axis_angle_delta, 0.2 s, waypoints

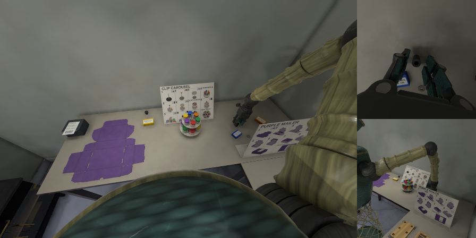R 621 -596 46, 0 0 -100, -10 -100 0, 41. Base. Camera 127 -17 781, 64 -12 -76, -19 -98 0

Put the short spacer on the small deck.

position: -0.1 0.1 -1.1; rotation: -0.14 -0.99 0.07 0.2
base: 0.0 0.0 0.0
